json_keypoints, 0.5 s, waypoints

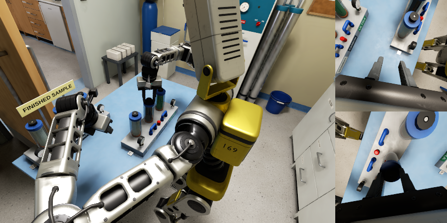R 355 -88 187, 0 0 -100, 74 67 0, 39. L 368 202 224, 9 -46 -88, -98 -19 0, 39. Base. Camera -17 498 717, 31 -69 -66, -88 -47 8
{"right": {"points": [354.9, -87.6, 307.3, 333.4, -107.2, 187.3, 376.7, -67.8, 187.3]}, "left": {"points": [357.0, 257.3, 330.0, 339.1, 196.2, 224.1, 396.6, 207.5, 224.1]}, "base": [0.0, 0.0, 0.000]}

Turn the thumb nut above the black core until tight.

{"right": {"points": [354.8, -87.7, 307.5, 361.8, -115.8, 187.4, 347.9, -58.9, 187.6]}, "left": {"points": [357.6, 257.4, 330.4, 338.7, 196.9, 224.3, 396.5, 207.3, 224.3]}, "base": [-0.1, 0.0, 0.000]}
